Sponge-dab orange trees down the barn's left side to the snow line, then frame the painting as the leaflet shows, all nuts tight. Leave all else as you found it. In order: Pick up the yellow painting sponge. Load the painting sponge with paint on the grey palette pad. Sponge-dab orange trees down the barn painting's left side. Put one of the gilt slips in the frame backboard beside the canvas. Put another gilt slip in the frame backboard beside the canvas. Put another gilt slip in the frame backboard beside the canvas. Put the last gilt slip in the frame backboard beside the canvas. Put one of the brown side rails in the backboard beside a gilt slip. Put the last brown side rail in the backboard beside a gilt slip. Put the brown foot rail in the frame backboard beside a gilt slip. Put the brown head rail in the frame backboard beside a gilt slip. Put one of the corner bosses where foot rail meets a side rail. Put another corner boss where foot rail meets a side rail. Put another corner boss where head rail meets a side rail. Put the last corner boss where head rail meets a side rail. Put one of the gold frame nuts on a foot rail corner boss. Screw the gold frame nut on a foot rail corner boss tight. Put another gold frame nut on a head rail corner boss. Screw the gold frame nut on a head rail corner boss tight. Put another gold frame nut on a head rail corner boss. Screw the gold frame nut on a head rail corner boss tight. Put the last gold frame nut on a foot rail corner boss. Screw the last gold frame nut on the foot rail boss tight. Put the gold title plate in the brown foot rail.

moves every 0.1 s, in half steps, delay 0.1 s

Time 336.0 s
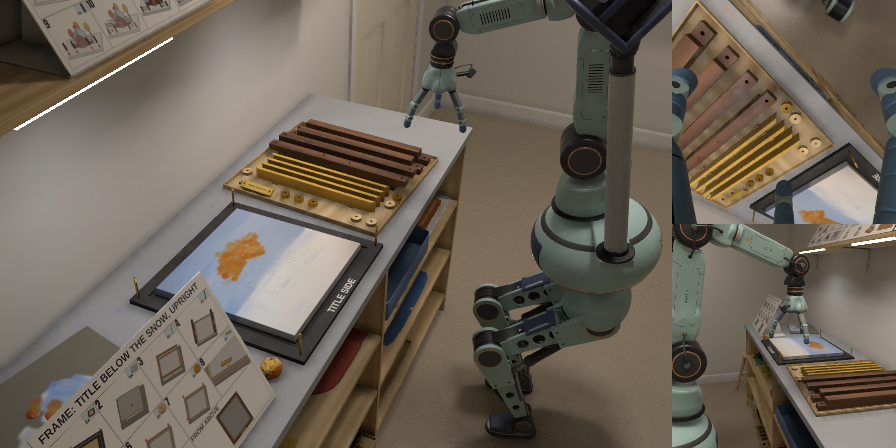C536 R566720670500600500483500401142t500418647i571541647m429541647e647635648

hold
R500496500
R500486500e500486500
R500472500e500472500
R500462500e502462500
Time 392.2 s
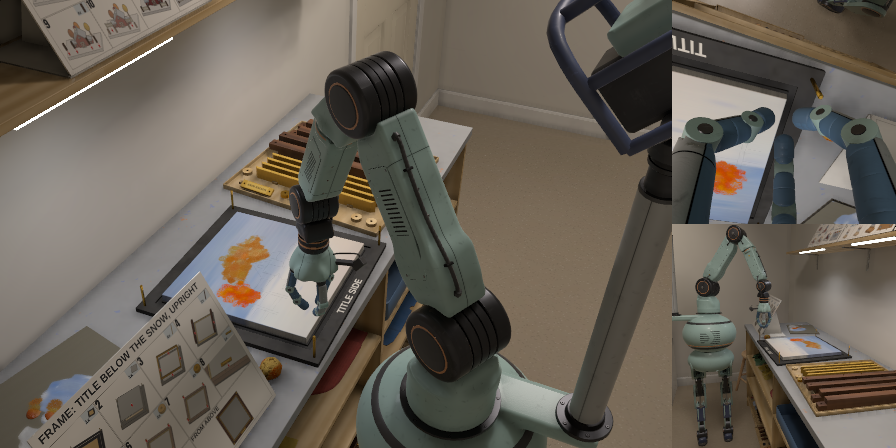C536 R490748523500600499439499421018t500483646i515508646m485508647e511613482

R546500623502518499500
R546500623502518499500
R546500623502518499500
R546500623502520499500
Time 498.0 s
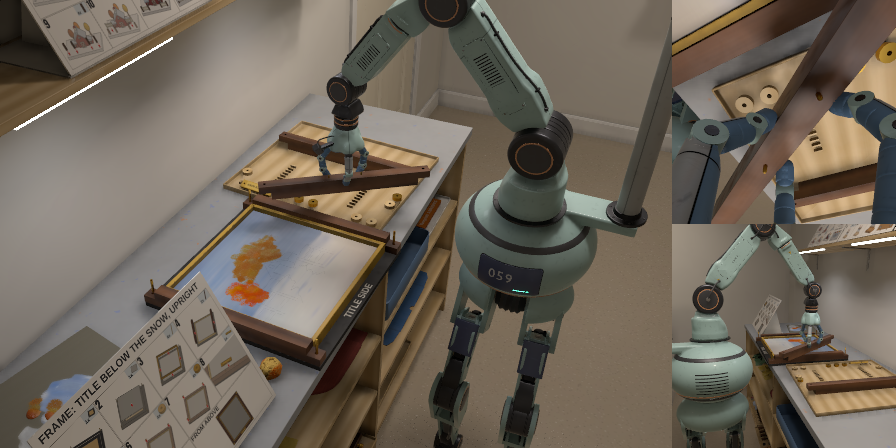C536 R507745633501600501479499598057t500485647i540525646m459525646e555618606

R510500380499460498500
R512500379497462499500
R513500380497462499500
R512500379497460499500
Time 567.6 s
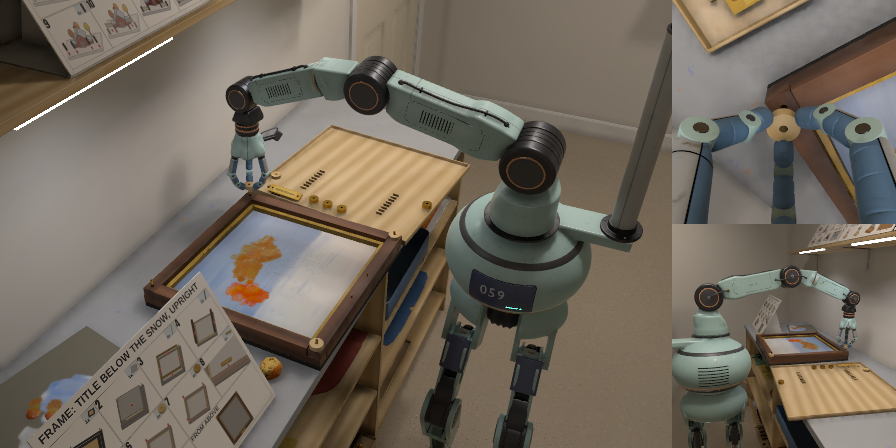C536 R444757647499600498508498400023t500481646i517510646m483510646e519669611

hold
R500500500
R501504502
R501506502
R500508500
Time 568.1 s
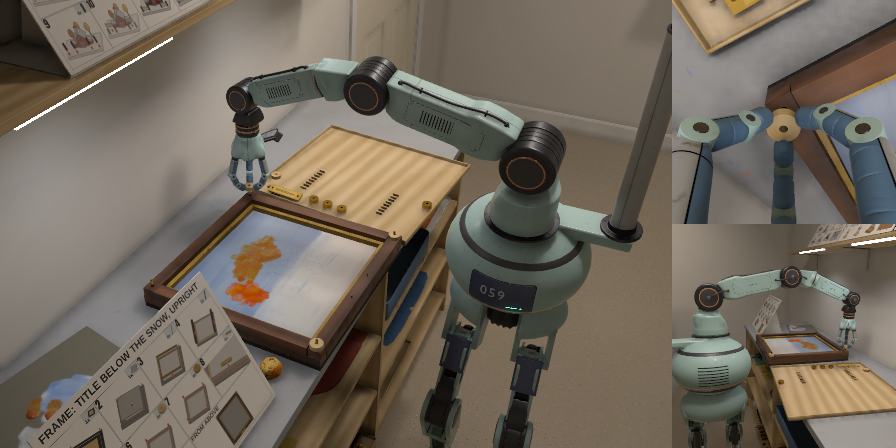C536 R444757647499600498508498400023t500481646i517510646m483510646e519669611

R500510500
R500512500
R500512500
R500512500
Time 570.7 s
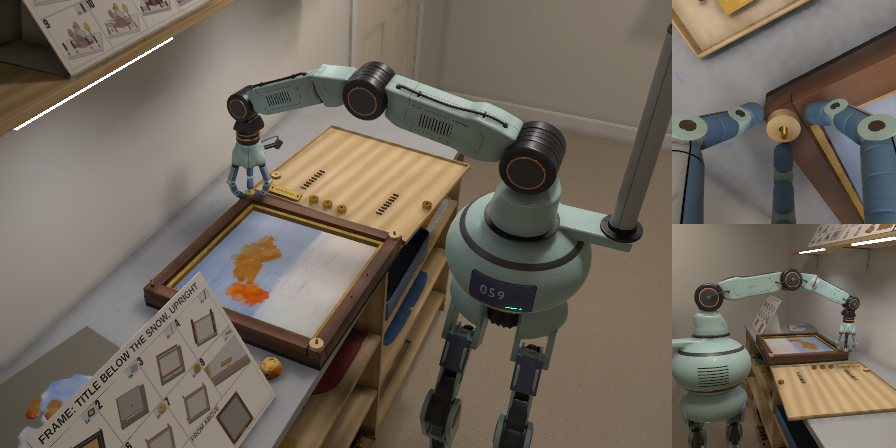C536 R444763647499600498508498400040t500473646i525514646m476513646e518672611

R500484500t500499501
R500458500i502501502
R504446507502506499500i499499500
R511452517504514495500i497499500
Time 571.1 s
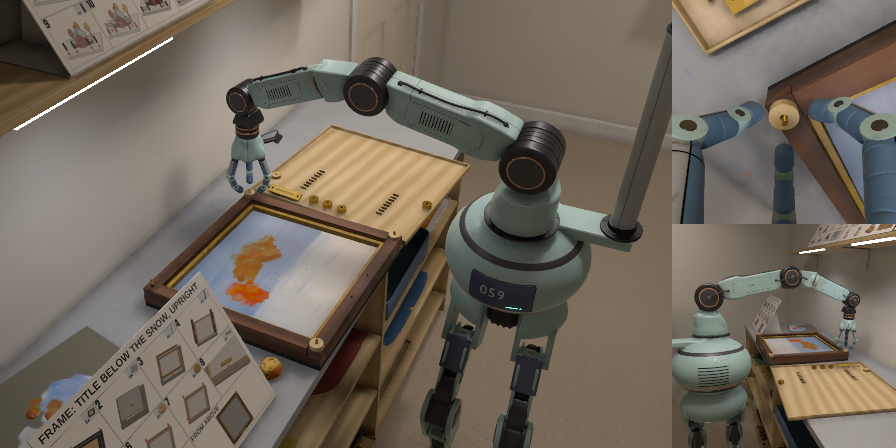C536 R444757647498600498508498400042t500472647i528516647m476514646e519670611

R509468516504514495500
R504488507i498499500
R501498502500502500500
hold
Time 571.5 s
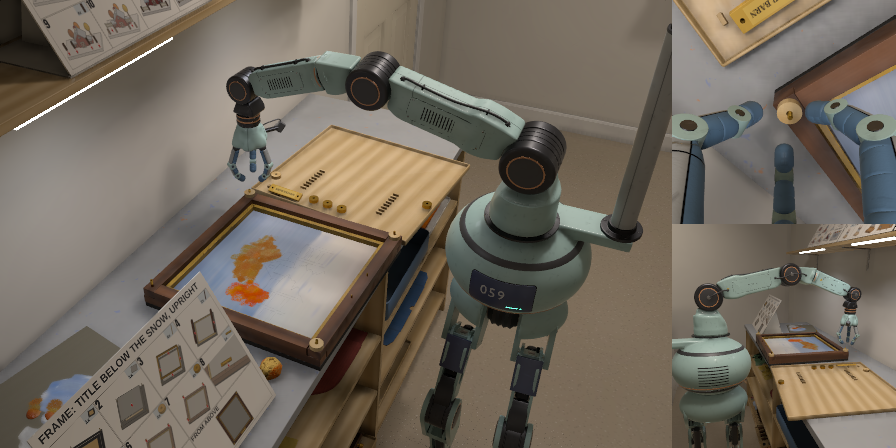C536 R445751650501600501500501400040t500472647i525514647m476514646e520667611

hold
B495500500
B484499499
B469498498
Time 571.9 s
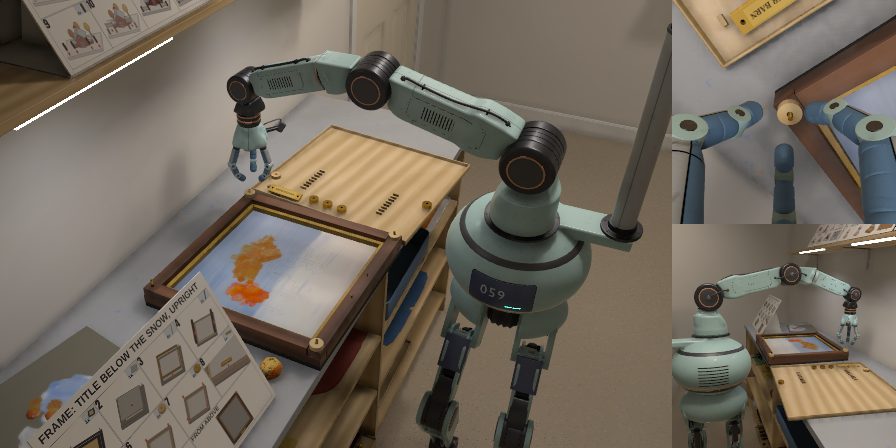C536 R446751652501600501500501400040t500472647i524514647m476514646e521666614

B455497497
B447496497
B445496497
B448497498
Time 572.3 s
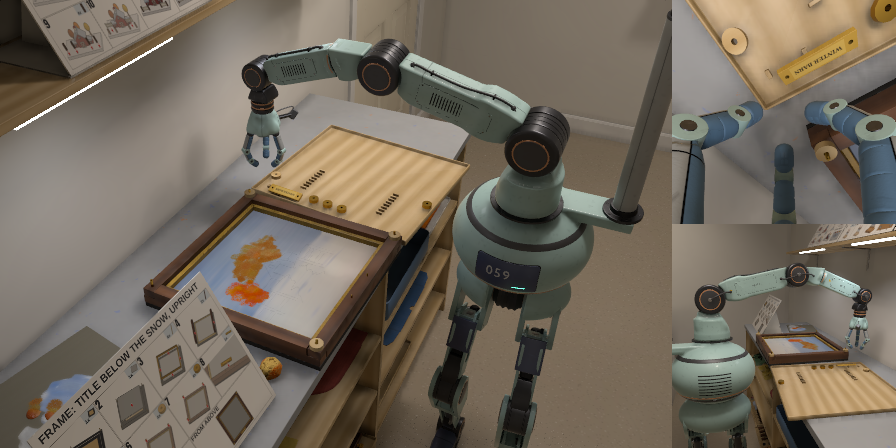C536 R454751672500600500499500400040t500472647i524514647m476514646e527666629

B457497498
B470498498
B486499499
hold
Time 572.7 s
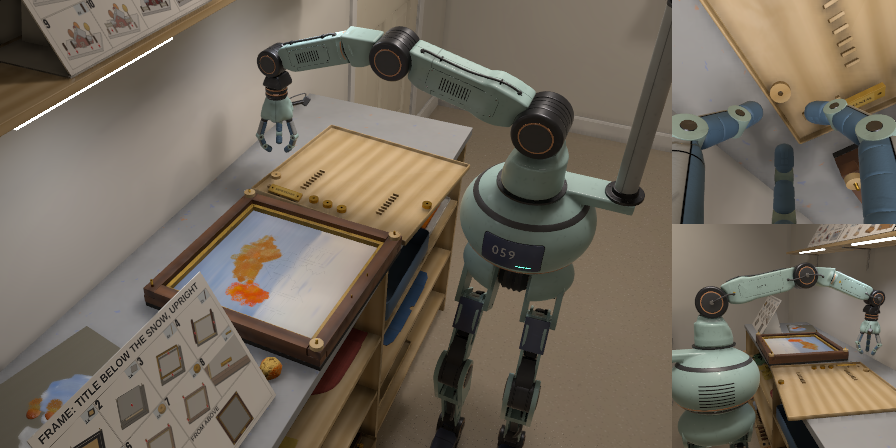C536 R461751689500600500499500400040t500472647i524514647m476514646e534666648

hold
hold
hold
hold
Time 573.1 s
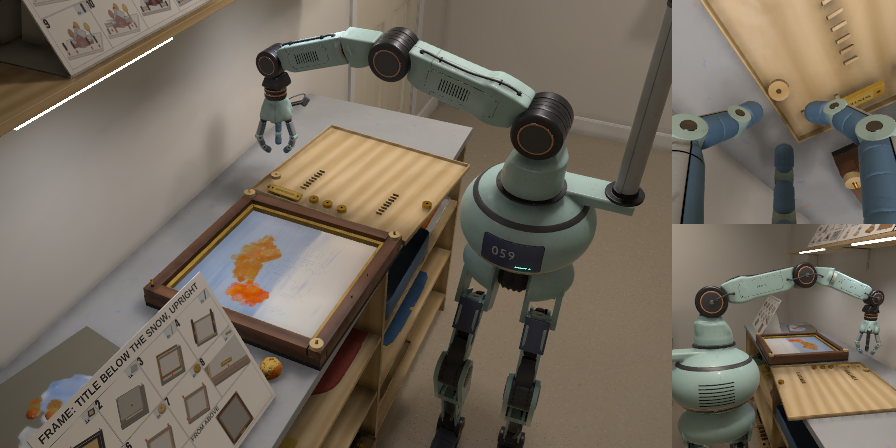C536 R460751688500600500499500400040t500472647i524514647m476514646e534666648

hold
hold
R496528500t500506500i495497500m503498501
R490560503
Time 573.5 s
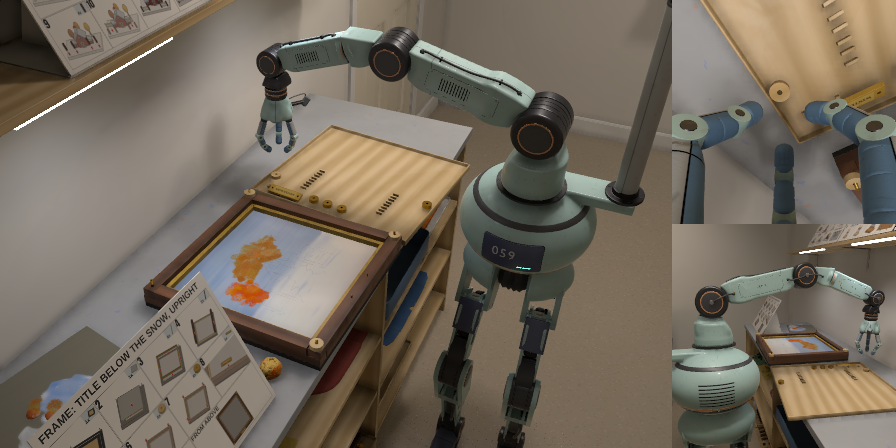C536 R460752688500600500499500400039t500472647i524514647m476514646e534666648

R490578503t500506500i495497500m504498500
R492578502t500505500i495497500m505497500
R496562500t500503499i496498498m504497498
R498540501t500506497i492495496m509495496
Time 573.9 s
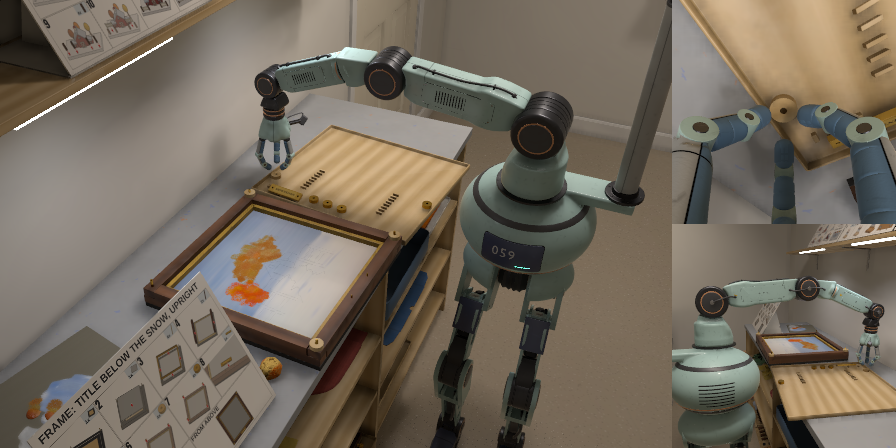C536 R458769688501600500499500400024t500480647i517510647m482510647e531682650

R500516500t500501500i499500500m502499500
R500506500t500499501
Ri503502502
hold
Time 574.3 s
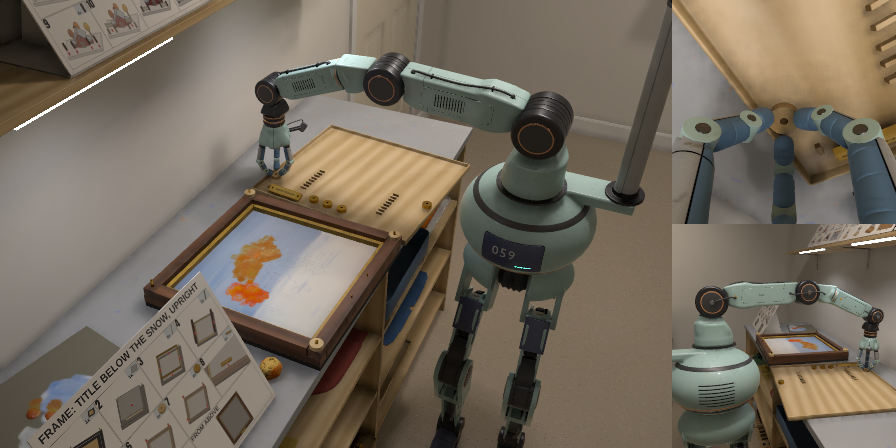C536 R458771688500600500499500400020t500481646i515509646m484509646e531683650

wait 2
R500502500
hold
R502502499
R505502497
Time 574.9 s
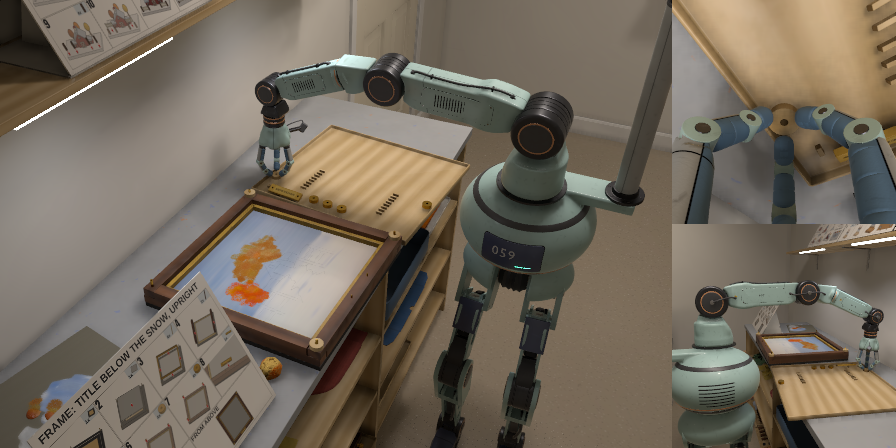C536 R458772688500600500499500400022t500481647i516510647m484509646e531683650

R509502492
R511502491
R511502491
R511504491
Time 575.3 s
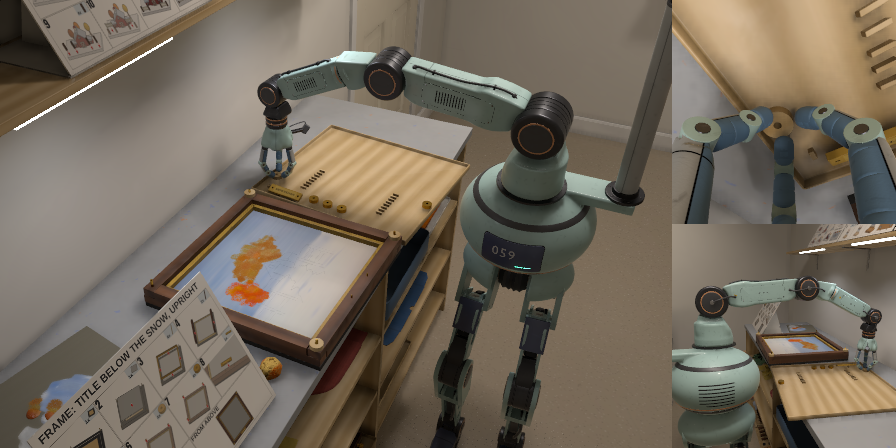C536 R460772687500600500499500400022t500481647i516510647m484509646e532678649

R513504490m499501500
R513502490
R511502491
R511502491m500501501
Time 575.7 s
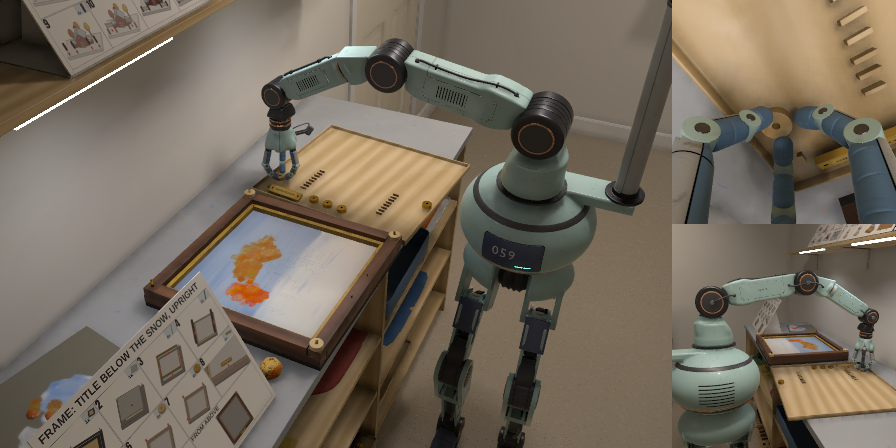C536 R463772685500600501499501400022t500481647i516510647m483509646e532673648

R511502491m500501501
R508502493
hold
hold
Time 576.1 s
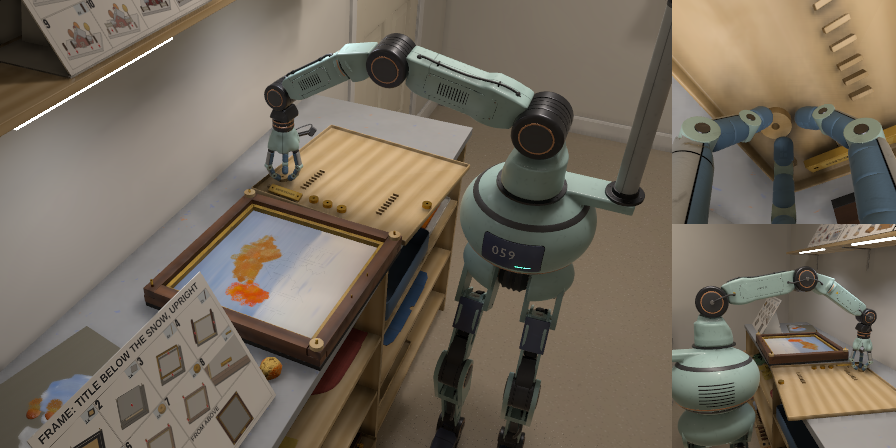C536 R465772684500600500499500400023t500481647i516510647m483510647e532670647

Rm501501500
R500496500t500494500i505503500m495504500
R500476500498504501500t500493500m494504500
R497452499498510501500m495503500
R498440501500536500500t500499500i502501500m498500500
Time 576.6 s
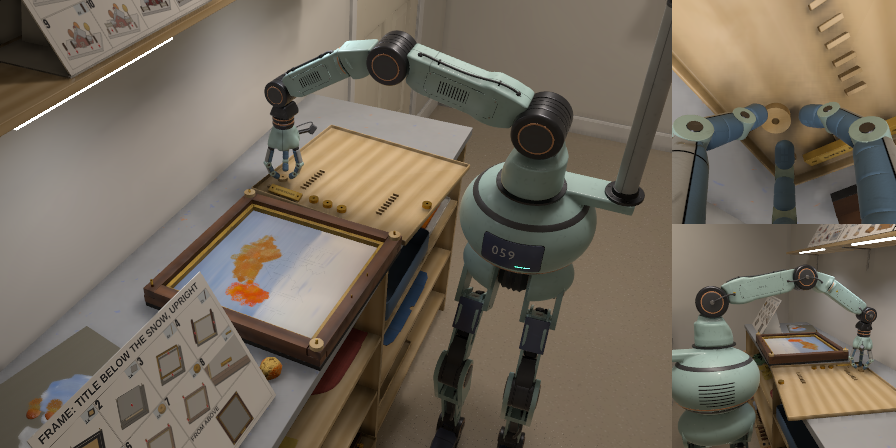C536 R464769684500600500496500400033t500475647i520512647m479513647e533668647

R498440501499566498500m500499500
R498444501499578498500
R498450501499578498500
R499462498499564498500
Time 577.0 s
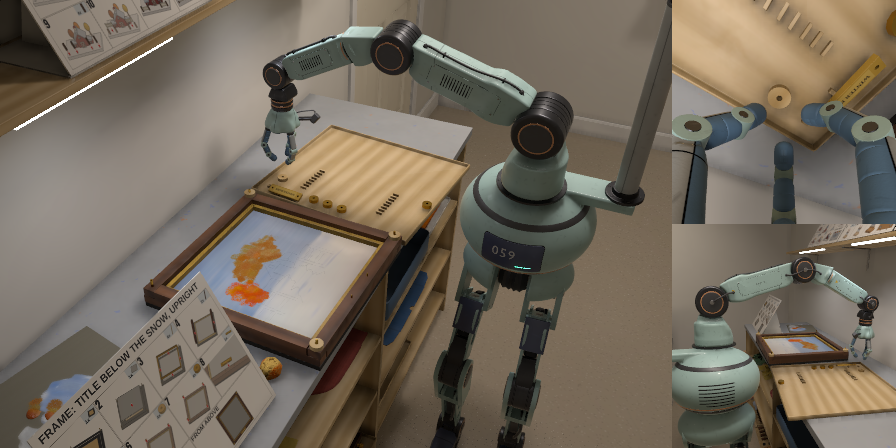C536 R464755684500600500444500417034t500475647i521513647m478513647e535660646

R497474499500544500500
R498488501500524500500
hold
hold
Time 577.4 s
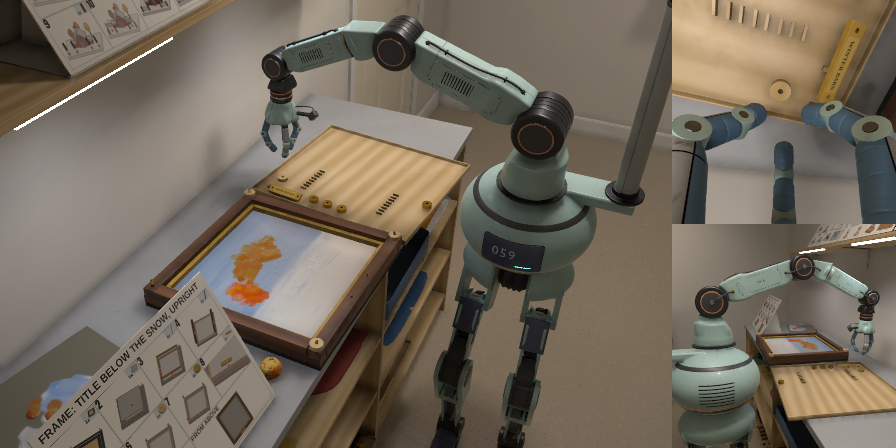C536 R464751684500600500428500431034t500475647i521513647m478512647e536659645

hold
R500516500500484500500
R499534503500466500500
R496552505500446500500
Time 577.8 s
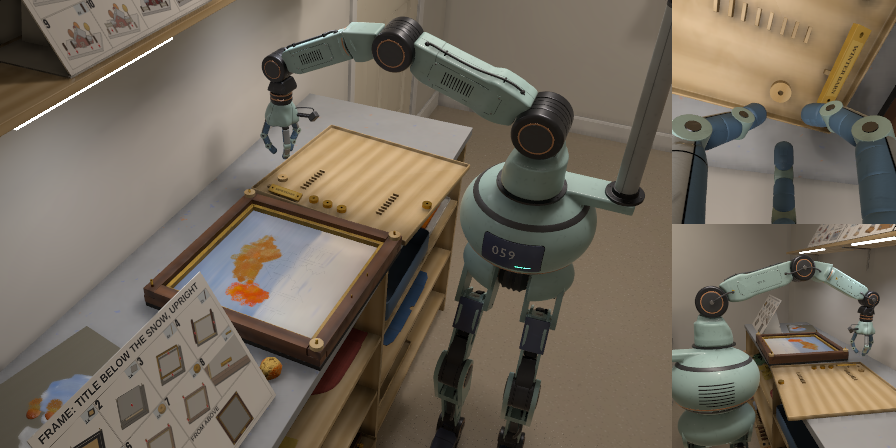C536 R464754684500600500434500425034t500475647i521513647m478512647e535659646

R497564506501434502500
R497570504501446502500
R497566504500464500500
R499550503500482500500
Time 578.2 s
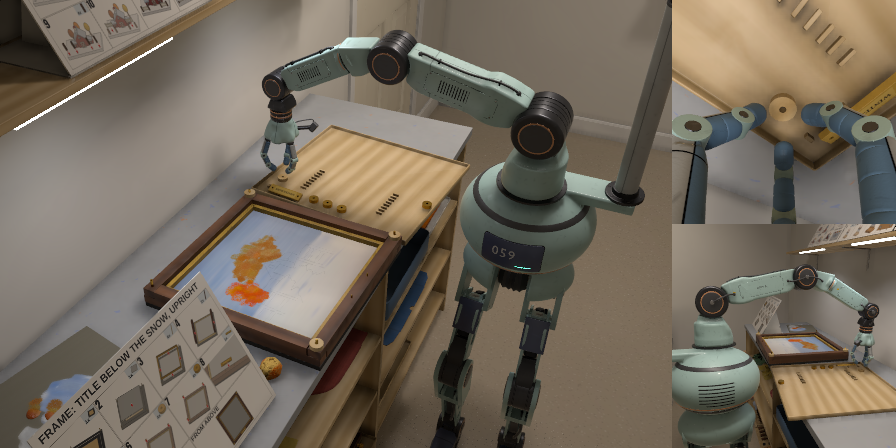C536 R463768685500600500469500405034t500475647i521513647m478512647e533668647

R500534500
R500516500
hold
R500500500
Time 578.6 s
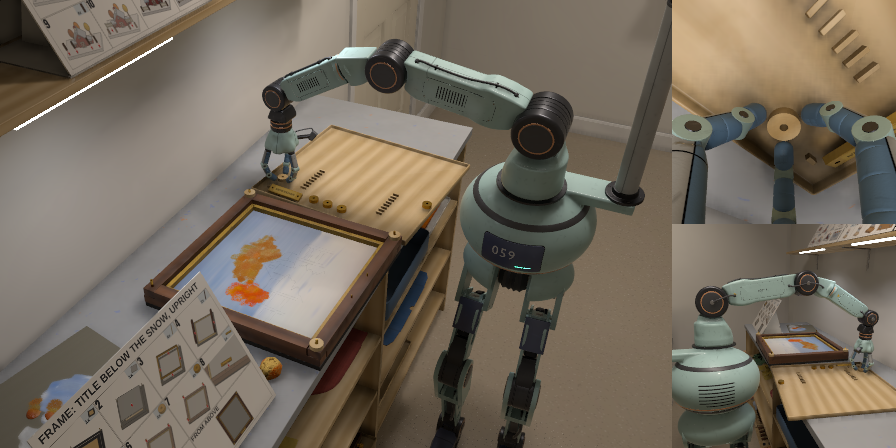C536 R463774685500600500474500403034t500475647i521513647m478512647e532674648

hold
Rt500505500i496497500m505497500
hold
R500502500t500505500i496497500m505497500
Rt500502499i497498499m503498499
Rt500505498i493496497m507496497
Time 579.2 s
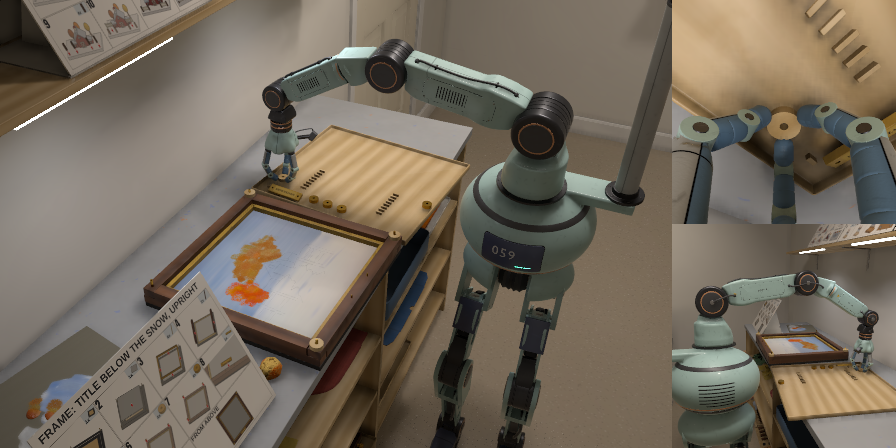C536 R463774685500600500474500403025t500479647i518510647m482510647e532674648

Rt500508496i489494494m511494494
hold
hold
hold
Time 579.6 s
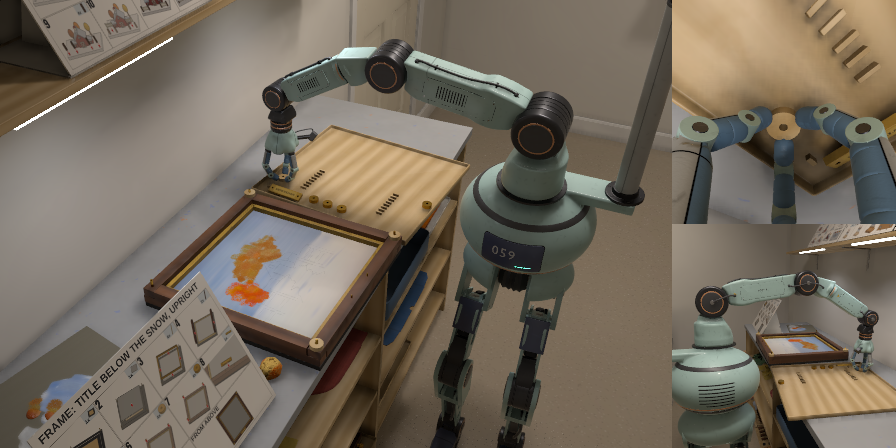C536 R463774685500600500474500403022t500480646i517510646m484509646e532674648

Rt500508497i491494496
hold
hold
R500480500
R500458500
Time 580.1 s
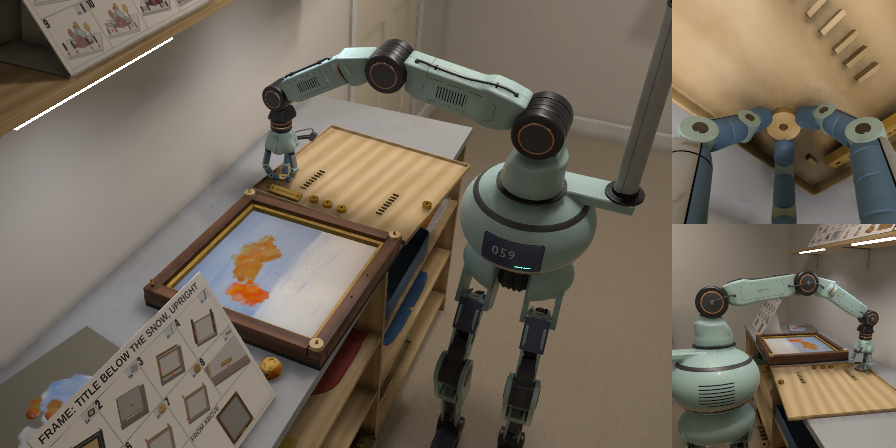C536 R463774685500600500474500403023t500480646i517509646m484510646e532674648

R499432498
R495414496500504500500
R480416481500512500500
R465432467499520498500m508494496
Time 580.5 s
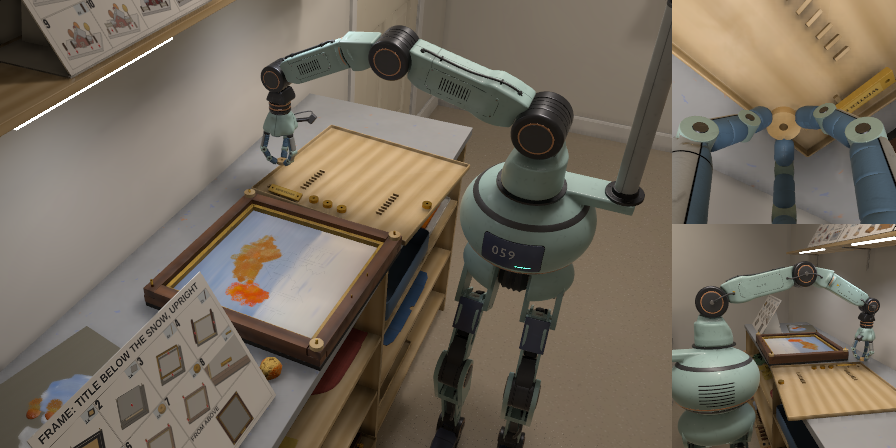C536 R461756683500600500470500405023t500480646i517509646m484510646e534664646

R459460463499522498500
R464484468500518500500
R480498481500510500500
hold
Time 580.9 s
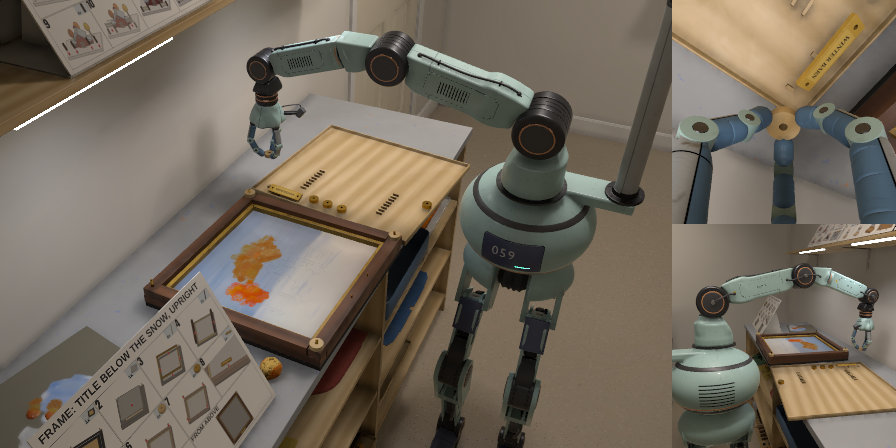C536 R454750677500600500458500409023t500480646i517509646m484509646e531667643

hold
hold
hold
hold
B504500500
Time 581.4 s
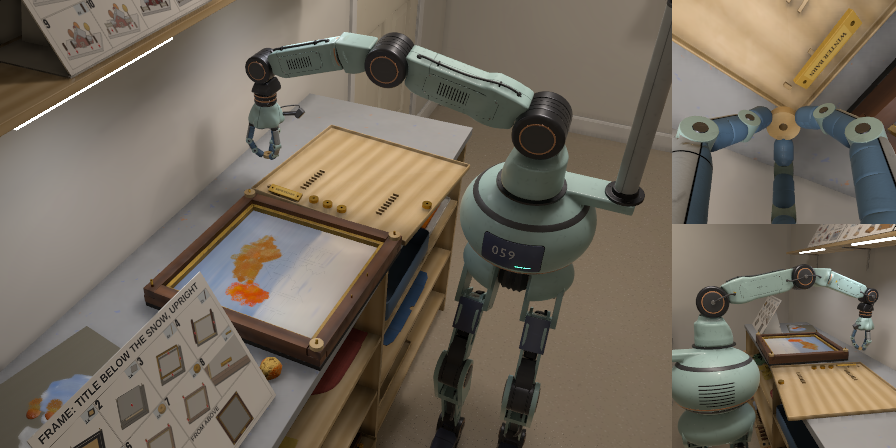C536 R454750677500600500458500409023t500480646i517509646m484509646e531668643

B511500500
B520500500
B528500500
B535500500
